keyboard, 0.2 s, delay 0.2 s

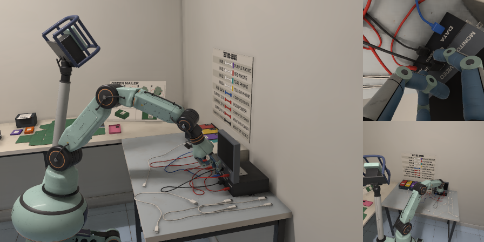R 119 623 1293, 40 91 11, 88 -42 23, 38, tips 0 28 102, 23 13 147, -23 13 146. Base. Camera 710, -1 30 95, 100 2 0

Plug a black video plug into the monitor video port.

> x23 index -8 -5 -2 middle 8 -4 -2
